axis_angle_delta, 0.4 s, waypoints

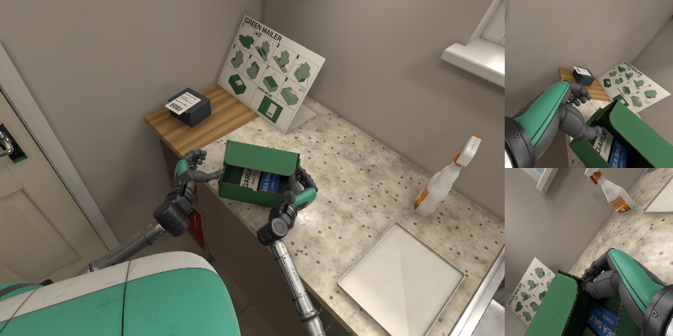R 631 -104 1043, 93 36 -6, 35 -92 -16, 2, tips 16 36 125, 21 51 125, 4 53 127, -12 54 122, -28 50 109. L 559 131 1072, 80 -48 -36, -53 -85 -6, 61, tips 15 -9 124, 21 -84 125, 4 -85 125, -12 -85 121, -27 -87 109. Base. Camera 42 -91 1708, 64 13 -76, 26 -96 5

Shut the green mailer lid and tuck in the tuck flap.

right position: 0.0 0.0 -0.2; rotation: 0.15 0.71 0.69 0.3; gripper: 0.0; thumb: 0.0 0.7 -0.2; index: 0.0 -0.1 -0.1; middle: 0.0 -0.6 -0.3; ring: 0.0 -0.3 -0.1; little: 0.0 0.0 0.0
left position: -0.2 -0.1 1.0; rotation: 0.72 0.41 -0.55 17.6; gripper: 6.1; thumb: 0.0 0.0 0.0; index: 0.0 0.0 0.0; middle: 0.0 0.0 -0.1; ring: 0.0 -0.1 0.0; little: 0.1 0.1 0.0
base: 0.0 0.0 0.0
